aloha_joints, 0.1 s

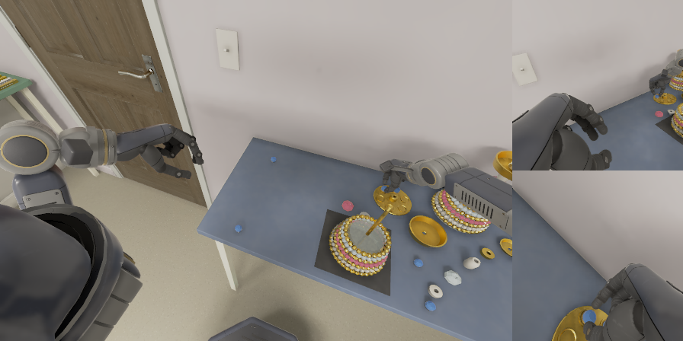R joints 33 82 -110 59 74 -34 29, 669 -210 35, 0 0 -100, 98 17 0, 10, tips 15 28 124, 16 62 125, 7 44 65, -10 42 58, -22 41 53. L joints 88 37 -34 127 93 -100 9, 342 262 283, 17 -54 -82, -94 17 -30, 19, tips 15 -30 124, 24 -64 125, 6 -64 125, -10 -40 66, -21 -40 59. Torso joints 591. Base. Camera 105 28 628, 60 23 -76, 36 -93 0
[1.537, 0.643, -0.591, 2.220, 1.617, -1.754, 0.163, 0.20, 0.015, -0.030, 0.124, 0.024, -0.064, 0.125, 0.006, -0.064, 0.125, -0.010, -0.040, 0.066, -0.021, -0.040, 0.059, 0.582, 1.424, -1.921, 1.038, 1.300, -0.592, 0.508, 0.10, 0.015, 0.028, 0.124, 0.016, 0.062, 0.125, 0.007, 0.044, 0.065, -0.010, 0.042, 0.058, -0.022, 0.041, 0.053, 0.591, 0.000, 0.000, 0.000]

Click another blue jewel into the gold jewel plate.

[1.537, 0.641, -0.591, 2.220, 1.617, -1.754, 0.163, 0.20, 0.015, -0.030, 0.124, 0.024, -0.064, 0.125, 0.006, -0.064, 0.125, -0.010, -0.040, 0.066, -0.021, -0.040, 0.058, 0.583, 1.424, -1.922, 1.039, 1.298, -0.591, 0.510, 0.04, 0.015, 0.032, 0.125, 0.016, 0.058, 0.125, 0.007, 0.044, 0.074, -0.010, 0.040, 0.066, -0.021, 0.039, 0.060, 0.591, 0.000, 0.000, 0.000]
